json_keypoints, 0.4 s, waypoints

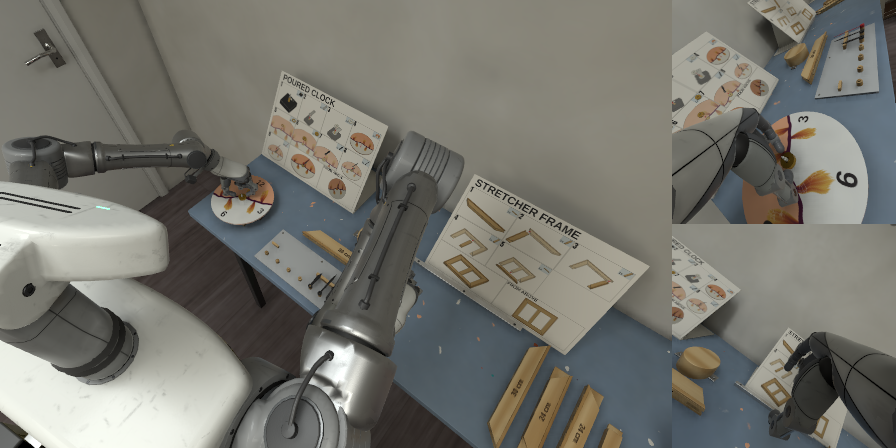R 457 -230 192, 52 -9 -85, 84 -11 53, 41, tips 12 11 130, 16 90 132, 6 47 80, -11 44 72. L 600 359 49, -2 2 -100, -54 84 2, 16, tips 16 -28 122, 17 -74 123, 7 -47 80, -11 -44 71. Base. Camera 65 -276 1004, 50 27 -82, 47 -88 -1
{"right": {"points": [394.7, -219.0, 294.3, 431.0, -226.4, 176.1, 482.8, -233.3, 208.4], "thumb": [12.4, 11.0, 130.3], "index": [16.4, 90.5, 131.8], "middle": [6.3, 46.6, 80.5], "ring": [-11.0, 43.6, 71.7]}, "left": {"points": [602.2, 356.7, 169.1, 590.2, 373.7, 49.6, 609.8, 343.6, 48.7], "thumb": [16.0, -28.2, 121.7], "index": [17.5, -73.7, 123.1], "middle": [7.0, -47.0, 79.8], "ring": [-10.9, -43.5, 71.4]}, "base": [0.0, 0.0, 0.000]}

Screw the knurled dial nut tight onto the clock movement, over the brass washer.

{"right": {"points": [394.7, -219.7, 294.0, 431.0, -227.2, 175.9, 482.7, -234.1, 208.0], "thumb": [12.0, 11.0, 130.3], "index": [16.9, 90.4, 131.4], "middle": [6.5, 47.1, 80.8], "ring": [-11.0, 43.6, 71.8]}, "left": {"points": [599.9, 355.8, 169.2, 582.1, 361.3, 49.3, 616.3, 350.6, 49.0], "thumb": [15.9, -28.2, 121.7], "index": [17.6, -72.8, 123.0], "middle": [6.7, -47.1, 79.5], "ring": [-10.8, -43.5, 70.3]}, "base": [0.1, 0.2, 0.000]}
